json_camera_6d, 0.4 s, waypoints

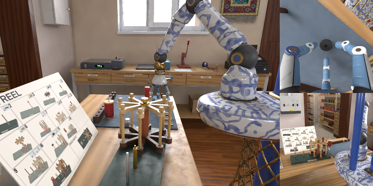R 115 33 1179, -1 96 29, 0 29 -96, 53, tips 0 -34 147, 30 17 147, -30 17 147. Base. Camera 405, 0 -96 -28
{"arm": {"position": [0.115, 0.033, 1.179], "rotation": [1.000, 0.010, 0.002, -0.001, 0.288, -0.958], "gripper": 0.053, "thumb": [0.000, -0.034, 0.147], "index": [0.030, 0.017, 0.147], "middle": [-0.030, 0.017, 0.147]}, "base": [0.000, 0.000, 0.000]}

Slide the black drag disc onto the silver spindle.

{"arm": {"position": [0.114, 0.055, 1.186], "rotation": [1.000, 0.010, 0.002, -0.001, 0.288, -0.958], "gripper": 0.053, "thumb": [0.000, -0.034, 0.147], "index": [0.029, 0.017, 0.146], "middle": [-0.030, 0.017, 0.146]}, "base": [0.000, 0.000, 0.000]}
